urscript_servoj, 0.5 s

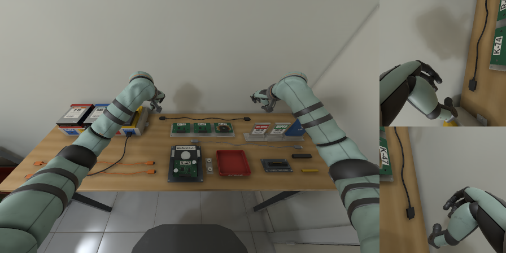R joints 51 49 -17 88 69 -91 17, 637 -338 962, 18 -33 -93, 89 45 1, 20, tips 13 17 91, 14 62 92, 5 36 62. L joints 61 31 -28 89 59 -104 38, 637 155 963, 17 34 -92, -89 46 0, 21, tips 13 -16 91, 14 -62 92, 5 -36 62. Torso joints 227. Base. Head 0 40. Camera 154 -6 1349, 67 0 -74, 0 -100 0
servoj([0.8914, 0.8605, -0.2930, 1.5420, 1.2008, -1.5861, 0.2993]) # right
rq_move(191) # right
set_thumb([0.013, 0.017, 0.091]) # right
set_index([0.014, 0.062, 0.092]) # right
set_middle([0.005, 0.036, 0.062]) # right
servoj([1.0704, 0.5356, -0.4843, 1.5589, 1.0319, -1.8223, 0.6661]) # left
rq_move(189) # left
set_thumb([0.013, -0.016, 0.091]) # left
set_index([0.014, -0.062, 0.092]) # left
set_middle([0.005, -0.036, 0.062]) # left
set_torso([0.227])
set_base([0.000, 0.000, 0.0000])
set_head([-0.0011, 0.6908])

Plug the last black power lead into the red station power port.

servoj([0.8911, 0.8605, -0.2928, 1.5411, 1.2006, -1.5853, 0.2984]) # right
rq_move(190) # right
set_thumb([0.014, 0.017, 0.091]) # right
servoj([1.0709, 0.5348, -0.4848, 1.5581, 1.0316, -1.8222, 0.6663]) # left
rq_move(188) # left
set_index([0.013, -0.063, 0.091]) # left
set_base([0.002, -0.022, -0.0001])
